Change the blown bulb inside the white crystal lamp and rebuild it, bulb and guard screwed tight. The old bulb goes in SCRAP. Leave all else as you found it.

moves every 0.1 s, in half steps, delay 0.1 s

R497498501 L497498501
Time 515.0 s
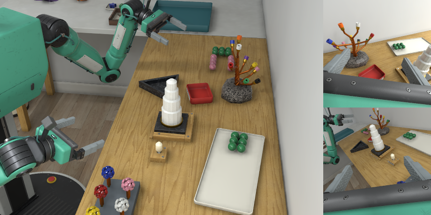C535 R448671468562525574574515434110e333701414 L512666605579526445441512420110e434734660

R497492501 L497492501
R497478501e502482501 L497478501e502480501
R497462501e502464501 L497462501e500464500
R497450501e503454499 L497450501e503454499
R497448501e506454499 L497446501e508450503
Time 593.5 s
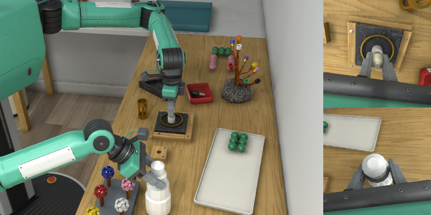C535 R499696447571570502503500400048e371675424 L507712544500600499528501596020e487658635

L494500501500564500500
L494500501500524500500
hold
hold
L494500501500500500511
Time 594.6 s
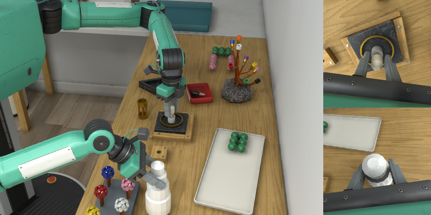C535 R499696447571570502503500400048e371675424 L506712544500600500561500579031e487657636

L497498501501394498500
L496498499500390500500
L497496501498388499500
L497498501500388500500
L497498501500388500500
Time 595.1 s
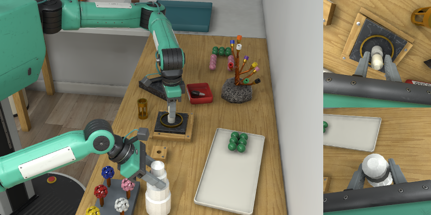C535 R499696447571570502503500400048e371675424 L506712544500600500472500596031e487659635

L496498499500390500500e502502494
L496496499500388500500
L497496501500388500500
L497498501500390500500
L497498501501390498500
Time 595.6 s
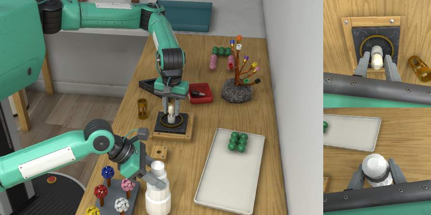C535 R499696447571570502503500400048e371675424 L506712544499600500403500524031e487660635

L497498501501388498500
L496496499500388500500
L497496501500388500500e501504496
L497498501500388500500
L497498501501388498500
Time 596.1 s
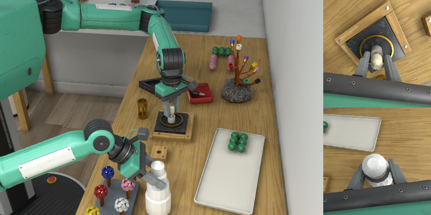C535 R499696447571570502503500400048e371675424 L506712544499600499430499429031e487662635

L496498502501390498500
L497496501500388500500
L497498501500388500500
L497498501500390500500e502504494
L497496501500392500500
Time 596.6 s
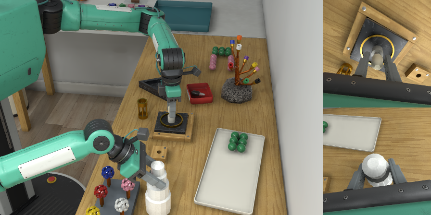C535 R499696447571570502503500400048e371675424 L506712544500600499526499404031e486664635

L497496501500410500500
L496498499500432500500
L497498501501462498500
hold
hold
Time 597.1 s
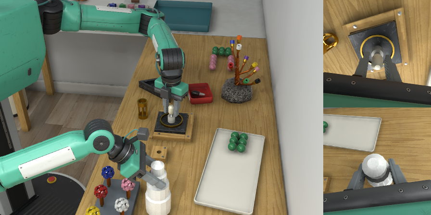C535 R499696447571570502503500400048e371675423 L506712544500600499584499445031e486665635

L496496499500500500480
hold
hold
hold
L497498501500508500500
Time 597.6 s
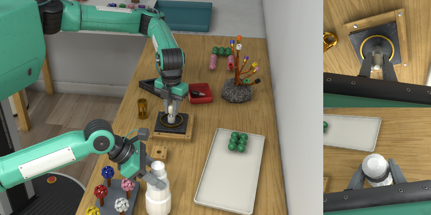C535 R499696447571570502503500400048e371675423 L506712544500600500584500446020e486665635

L497498501500546500500
L497498501500586500500
L497498501500604500500
L497498501498608499500
L497498501498610499500
